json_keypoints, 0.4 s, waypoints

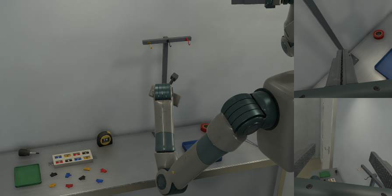R 474 16 767, 51 86 -7, 86 -51 -4, 128. L 653 182 281, 69 -48 -54, -67 -70 -24, 1. Camera -842 1038 1160, 80 -40 -45, -44 -90 2
{"right": {"points": [412.4, -86.5, 775.8, 410.4, 54.4, 770.0, 537.2, -21.8, 764.4]}, "left": {"points": [569.9, 239.1, 345.9, 646.1, 174.6, 278.4, 660.3, 189.5, 283.5]}}

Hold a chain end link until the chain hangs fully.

{"right": {"points": [412.2, -86.4, 775.7, 410.4, 54.4, 769.9, 537.1, -21.9, 764.4]}, "left": {"points": [573.9, 269.2, 466.1, 679.9, 216.0, 445.3, 687.8, 233.8, 449.7]}}
